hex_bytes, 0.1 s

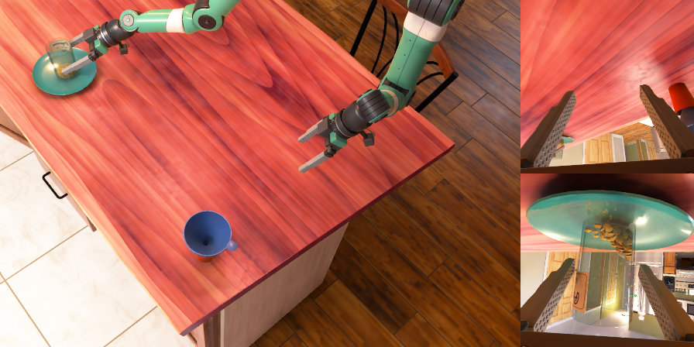R -500 1289 1149, -86 48 -20, 23 0 -97, 80. L 184 1201 786, -54 84 0, -2 -1 -100, 80. Base. Camera 1355, 5 86 51, 100 -6 0

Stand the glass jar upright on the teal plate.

7E27FC74B80080080000D800800800800800800000800800800
